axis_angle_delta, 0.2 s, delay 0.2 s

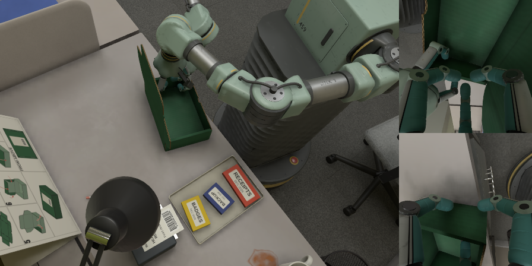R 482 -121 775, 27 -1 -96, -81 54 -24, 44, tips 0 -30 133, 26 15 132, -26 15 132. L 534 -80 855, 0 -13 -99, 71 69 -9, 17, tips 0 17 133, 14 -8 133, -14 -8 132. Base. Camera 763 448 1660, -28 -36 -89, -91 39 13

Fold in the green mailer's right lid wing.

right position: 0.0 0.0 4.1; rotation: 0.00 1.00 0.00 3.5; gripper: 4.4; thumb: 0.0 0.0 0.0; index: 0.0 0.0 -0.1; middle: 0.0 0.0 0.0
left position: -0.3 4.0 0.2; rotation: 0.18 0.10 0.98 18.8; gripper: 7.0; thumb: 0.0 2.9 1.4; index: 2.2 -1.2 1.2; middle: -2.2 -1.3 1.2
base: 0.0 0.0 0.0
